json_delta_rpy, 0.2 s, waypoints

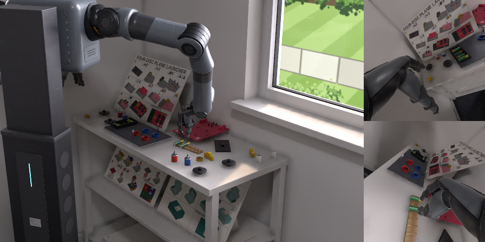R 356 -384 66, 2 5 -100, 67 74 5, 8, tips 17 29 124, 25 63 125, 6 44 74, -13 40 67. L 419 180 194, 0 0 -100, -94 34 0, 96, tips 17 13 122, 29 -106 123, 6 -107 125, -18 -107 121. Base. Camera -1542 -1036 849, 89 31 -34, 33 -94 0

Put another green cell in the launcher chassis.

{"right": {"position": {"x": 0.6, "y": -1.1, "z": -36.3}, "rotation": {"roll": 0.0, "pitch": 0.0, "yaw": -0.1}, "thumb": {"thumb_x": -0.7, "thumb_y": 0.5, "thumb_z": -1.0}, "index": {"index_x": -0.1, "index_y": 0.1, "index_z": 0.0}, "middle": {"middle_x": 0.0, "middle_y": 0.2, "middle_z": -0.8}, "ring": {"ring_x": 0.0, "ring_y": -0.4, "ring_z": -0.1}}, "left": {"position": {"x": 0.7, "y": 0.2, "z": 0.4}, "thumb": {"thumb_x": -0.1, "thumb_y": -0.1, "thumb_z": 0.0}, "index": {"index_x": 0.0, "index_y": 0.1, "index_z": 0.0}, "middle": {"middle_x": 0.0, "middle_y": 0.1, "middle_z": 0.0}, "ring": {"ring_x": 0.0, "ring_y": -0.1, "ring_z": 0.0}}}
